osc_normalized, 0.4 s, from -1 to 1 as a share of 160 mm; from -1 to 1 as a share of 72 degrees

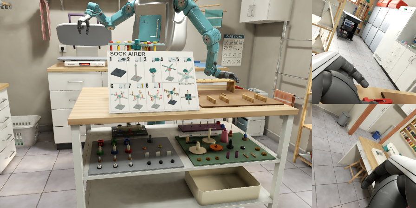R 377 -421 1235, 5 0 -100, 100 0 5, 27, tips 15 18 124, 15 76 125, 6 44 75. L -89 606 925, 59 72 -37, 78 -63 0, 17, tips 15 -24 124, 15 -70 126, 6 -43 74. Base. Camera 1550 1126 1208, -78 -57 -27, -59 80 2

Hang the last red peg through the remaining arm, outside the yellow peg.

[0.000, 0.000, 0.000, 0.000, 0.000, 0.000, 0.44, 0.000, 0.000, 0.000, 0.000, 0.000, 0.000, 0.000, 0.000, 0.000, 0.034, 0.091, -0.150, -0.006, -0.007, 0.010, 0.64, 0.000, 0.000, 0.000, 0.000, 0.000, 0.000, 0.000, 0.000, 0.000, 0.000, 0.000, 0.000]
